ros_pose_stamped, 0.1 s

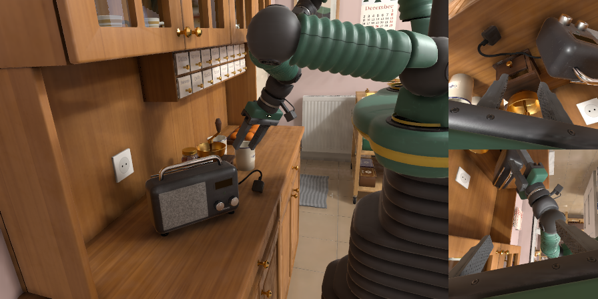R 430 -69 1324, 17 85 -49, -95 1 -30, 110. L 507 65 1037, 52 -3 -85, 47 84 26, 52. Base. Camera 143 913 1353, 43 -84 -33, -90 -44 -6
right_pose: {position: {x: 0.4299, y: -0.0687, z: 1.3243}, orientation: {x: -0.657, y: 0.561, z: 0.248, w: 0.438}}
right_gripper: {position: 0.1100}
left_pose: {position: {x: 0.5070, y: 0.0648, z: 1.0368}, orientation: {x: 0.275, y: 0.922, z: 0.064, w: 0.263}}
left_gripper: {position: 0.0523}
base: {forward: 0.0000, left: 0.0000, turn_left: 0.000}

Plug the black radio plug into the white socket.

right_pose: {position: {x: 0.4302, y: -0.0686, z: 1.3240}, orientation: {x: -0.657, y: 0.561, z: 0.248, w: 0.439}}
left_pose: {position: {x: 0.5055, y: 0.0597, z: 1.0328}, orientation: {x: 0.298, y: 0.918, z: 0.055, w: 0.254}}
base: {forward: 0.0000, left: -0.0001, turn_left: 0.000}
